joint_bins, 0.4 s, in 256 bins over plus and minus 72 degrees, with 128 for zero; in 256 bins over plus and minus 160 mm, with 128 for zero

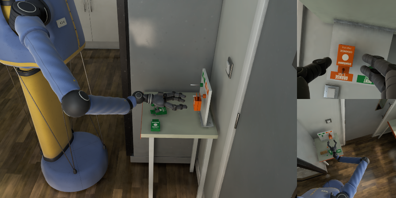R joints 63 35 -115 101 56 -42 -40, 882 -46 130, 95 28 -12, -29 95 -9, 69, tips 0 -47 177, 15 45 178, -15 45 178. Torso joints 810. Base. Camera 1073 -1338 1073, -24 78 -58, 95 30 0

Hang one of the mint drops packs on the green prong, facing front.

141 131 116 143 111 111 90 117 128 128 128 128 128 128 128 128 128 127 128 128 128
